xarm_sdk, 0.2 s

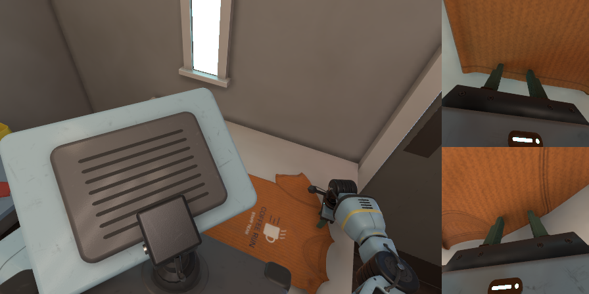R 631 -313 22, 0 1 -100, 100 -1 0, 50. L 613 276 22, 0 -1 -100, -100 0 0, 49. Base. Camera 4 -95 887, 67 25 -70, 41 -91 5
right.set_servo_cartesian([630.9, -312.9, 22.4, 179.8, -0.4, 89.6])
right.set_gripper_position(390)
left.set_servo_cartesian([612.9, 276.2, 22.4, -179.9, -0.6, -90.1])
left.set_gripper_position(378)
base.move(0.0, 0.0, 0.0)

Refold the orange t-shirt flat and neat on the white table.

right.set_servo_cartesian([630.9, -312.9, 18.7, 179.8, -0.4, 89.7])
left.set_servo_cartesian([612.9, 276.2, 18.5, -179.9, -0.6, -90.1])
base.move(0.2, 0.0, 0.0)
